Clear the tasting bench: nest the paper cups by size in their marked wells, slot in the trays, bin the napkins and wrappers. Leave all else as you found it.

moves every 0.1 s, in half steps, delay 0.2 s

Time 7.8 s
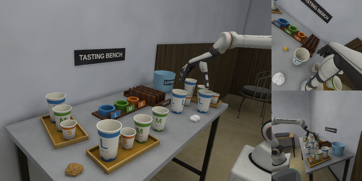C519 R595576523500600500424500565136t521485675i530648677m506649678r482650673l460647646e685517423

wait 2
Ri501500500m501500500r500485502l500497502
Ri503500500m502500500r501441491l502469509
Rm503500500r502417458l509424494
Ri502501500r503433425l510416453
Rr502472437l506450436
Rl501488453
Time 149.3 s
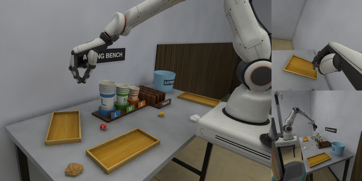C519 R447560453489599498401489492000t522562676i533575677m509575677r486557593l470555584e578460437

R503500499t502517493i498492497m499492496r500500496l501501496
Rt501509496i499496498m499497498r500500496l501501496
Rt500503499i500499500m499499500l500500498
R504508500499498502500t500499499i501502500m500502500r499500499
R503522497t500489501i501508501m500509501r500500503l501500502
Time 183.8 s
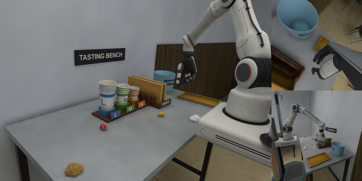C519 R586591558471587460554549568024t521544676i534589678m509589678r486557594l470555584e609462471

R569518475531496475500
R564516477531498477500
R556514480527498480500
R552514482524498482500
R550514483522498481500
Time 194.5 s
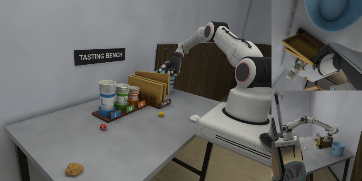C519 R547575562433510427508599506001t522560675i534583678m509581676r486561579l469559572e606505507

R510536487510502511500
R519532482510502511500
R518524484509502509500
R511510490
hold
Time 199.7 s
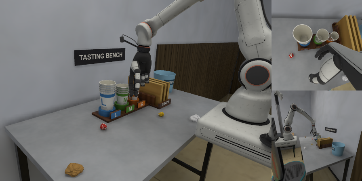C519 R504579467505582443483557581080t522516677i533617678m509618678r486557594l469556585e590454438

R454524404517482506500
R457524403517480506500
R456524400517480506500
R455524402517482506500
R455526402516482508500
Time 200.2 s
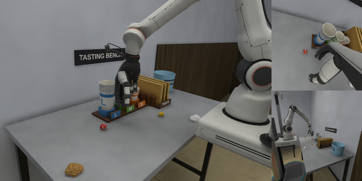C519 R492586441512591461466540585080t522516677i533617678m509618678r486557594l469556585e584456428

R456524405515482509500
R459524404515482509500
R458524401517480510500
R457526403517480510500
R457526403515482511500
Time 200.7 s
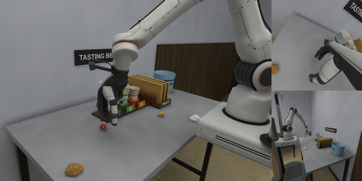C519 R479594415511597479449523583080t522516677i533617678m509617678r486557594l469556585e573462416

R457526403515482511500
R458526405514480513500
R459530408514480513500
R464532417512484512500
R474530442508488510500
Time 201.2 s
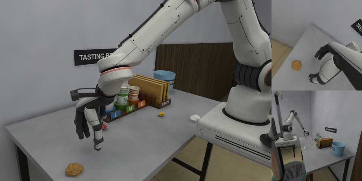C519 R466601389504600496433505574080t522516677i533617678m509618678r486557594l469556585e564472400

R487526470
R497516492
hold
R503498503499498502500
hold
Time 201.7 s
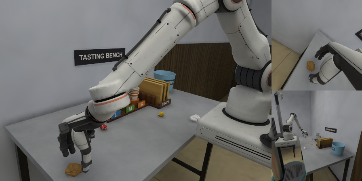C519 R461608378498600502428497569080t522516677i533617678m509617678r486557594l469556585e560478394

R502498501500500500500
hold
hold
hold
hold
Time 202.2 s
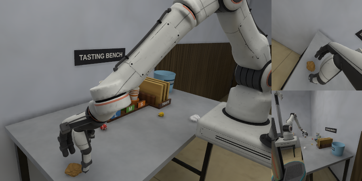C519 R461608378498600502428497569080t522516677i533617678m509618678r486557594l469556585e560478394

R503498503
R502498505
hold
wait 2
R494522493t500505500i500495500m500495500
R488542488
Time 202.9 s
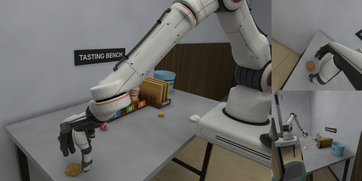C519 R461608379498600502428497569080t522516677i533617678m509618678r486557594l469556585e560478394

R491546491t499505500i500495500m500495500
R499530497t500503500i500498500m500499500
R504514502t500511499i500494500m500495499r500501497l501500497
R502502501t500501500i500499500m500499500r499500500l501500500
Rt500508499i500495499m500494499r500500498l501500498
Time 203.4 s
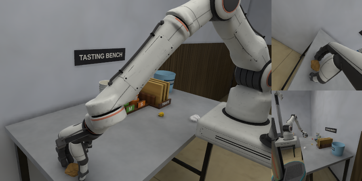C519 R459617377499600502428498569065t522524676i533610678m509611678r486557593l470556584e556484392

Rt500495501i500502500m500501501r500500502l500499501
Rt500500501i500498500m500499500r500500501
Rt500505500i500493500m500494500
Rt500511500i500488500m500488500
Rt500512499i500489500m500489500
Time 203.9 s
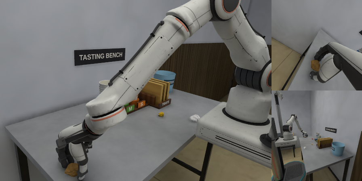C519 R459617377498600502428498569057t521527677i533606678m509607678r486557594l470555584e556484392

Rt500511500i500489500m500489500
Rt500501500i500499500m500499500
Rt500503500i500499500m500499500r500501497l501501497
Rt500504499i500499500m500499500r500500496
R502498501r500500496l501501496
